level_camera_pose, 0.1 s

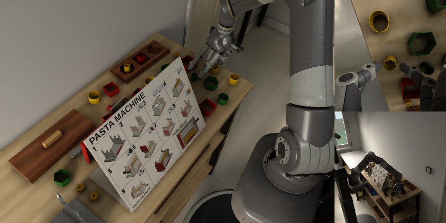R 254 870 937, -3 100 -2, -79 -3 -62, 44, tips 0 -35 176, 30 122 159, 0 33 178, -30 124 157. Base. Camera 915, 4 79 61, 100 -5 0
R563718484497600498421497438044t500500500i500500500m500500500r500500500 B500500500

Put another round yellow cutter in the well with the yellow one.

R564719484497600498421497438044i500503497m500499500
